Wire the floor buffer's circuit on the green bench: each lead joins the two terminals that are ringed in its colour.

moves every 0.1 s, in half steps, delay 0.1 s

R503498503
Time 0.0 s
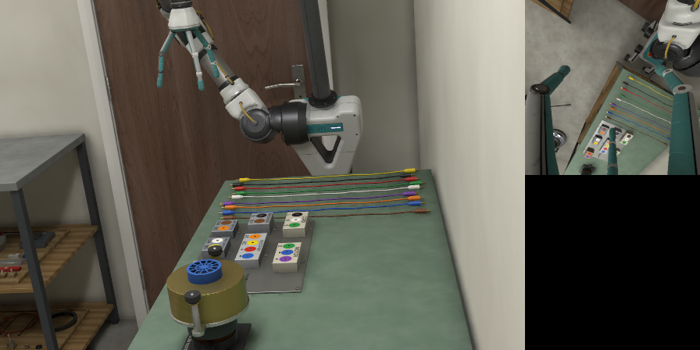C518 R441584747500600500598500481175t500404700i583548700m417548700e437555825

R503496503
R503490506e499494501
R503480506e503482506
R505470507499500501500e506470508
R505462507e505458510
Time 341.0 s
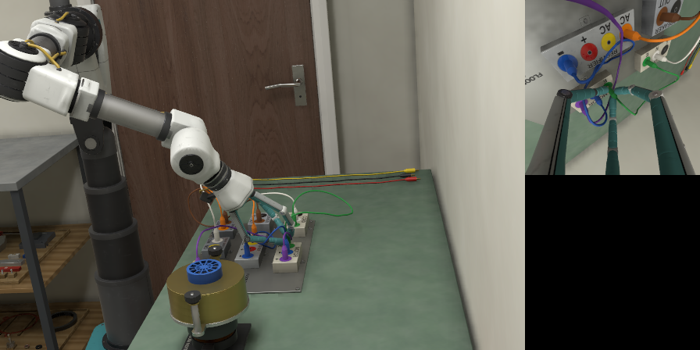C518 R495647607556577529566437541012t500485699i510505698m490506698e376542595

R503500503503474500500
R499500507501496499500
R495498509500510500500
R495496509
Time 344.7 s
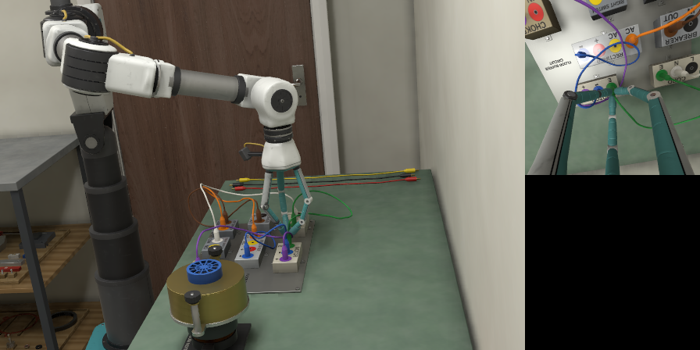C518 R497645609500600500580500559004t500494699i509505700m493504699e409544601

Rt500512496i484490494m515491494
R497500503t500509497i487492495m512493495
hold
hold
Rt500511496i485491493m514492494
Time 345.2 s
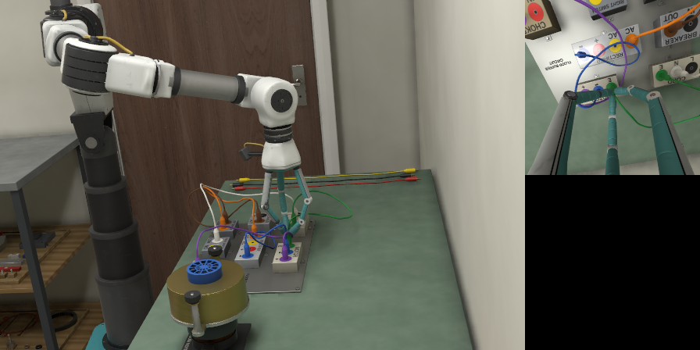C518 R497645609500600500580500559003t500494699i509505700m493504699e409544601

Rt500513495i483490492m515491493
Rt500514495i481489492m517490493
hold
Ri482489492m517490492
R497504500
R496506499
R494510497
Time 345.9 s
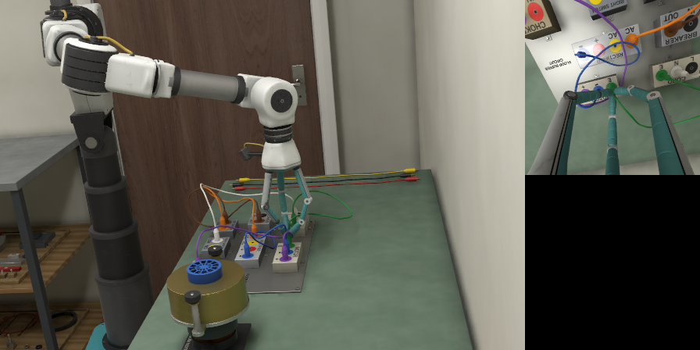C518 R497645609500600500580500560003t500494699i508505700m493504699e409544601

R494516497
R494520497
R493522499
R492522500
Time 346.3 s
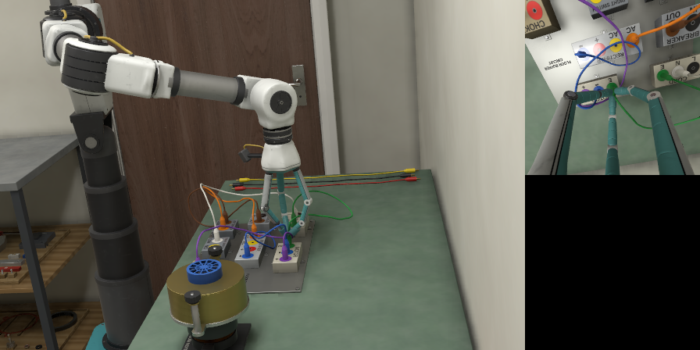C518 R497646608500600500580500560003t500495699i509506699m493504699e409545601

R492522500
hold
R494522500
hold
hold
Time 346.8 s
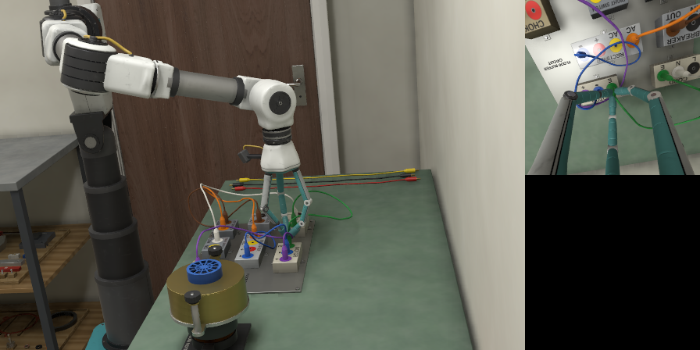C518 R497646608501600500580499560003t500495699i509506699m493504698e409545601

R491522498
R490524496
R488524495
R490524496
hold
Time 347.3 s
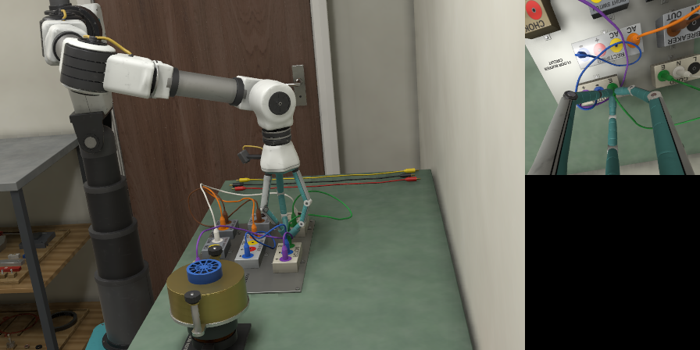C518 R496646608501600500580499560003t500495699i509506699m493504698e408545601

hold
hold
hold
hold
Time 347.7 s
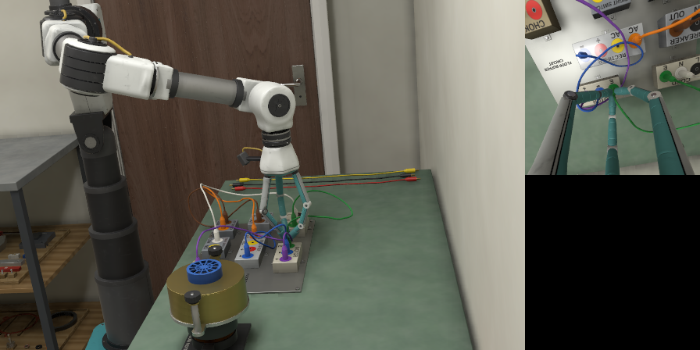C518 R496647608501600500580499559003t500495699i509506699m493504698e408545601

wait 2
R494510500
R494504500t500508496i487491494m512493495
R494502500t500498499i497497498m501499499
R493498502t500490501i505502501m493504501
